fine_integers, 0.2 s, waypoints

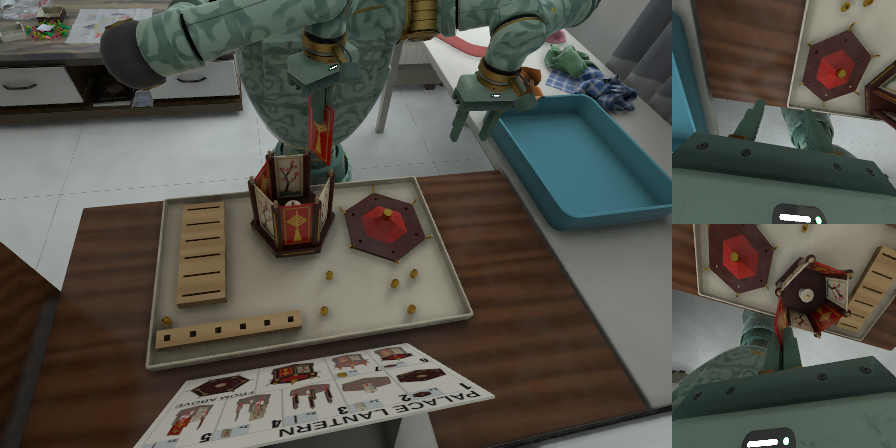R 407 -49 296, 0 0 -100, 49 -87 0, 2. L 438 255 249, 0 1 -100, -9 -100 -1, 52. Base. Camera 954 -164 721, -57 17 -80, 20 98 7
40657,-4950,29586,-30351,-7941,-8,225,43784,25510,24911,-31301,1382,-33,5232,0,0,0

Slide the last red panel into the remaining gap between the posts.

40658,-4889,28615,-30340,-7953,-17,25,43781,25498,24916,-31300,1383,-30,5232,0,14,0
